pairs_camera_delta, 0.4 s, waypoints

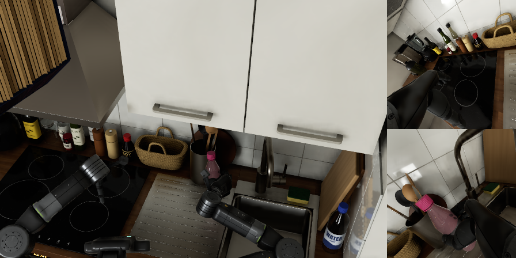R 75 180 1795, -35 -18 92, 92 -26 30, 49, tips 15 16 124, 20 79 125, 4 80 125, -13 80 122, -28 87 110. L -340 208 1630, 0 76 65, 50 56 -66, 96, tips 15 12 123, 21 -106 124, 4 -106 125, -13 -107 122, -28 -104 102. Camera 2363, 0 -76 -65

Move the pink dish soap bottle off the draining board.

R: position x=-100 y=-2 z=+16 rotation rx=+1.9 ry=-8.2 rz=-4.2 grip=-15 thumb thumb_x=+4 thumb_y=+45 thumb_z=-17 index index_x=+0 index_y=-27 index_z=-6 middle middle_x=+0 middle_y=-15 middle_z=-3 ring ring_x=+1 ring_y=-6 ring_z=-1 little little_x=+0 little_y=+0 little_z=+0 | L: position x=+0 y=+0 z=+0 rotation rx=+0.1 ry=+0.0 rz=+0.0
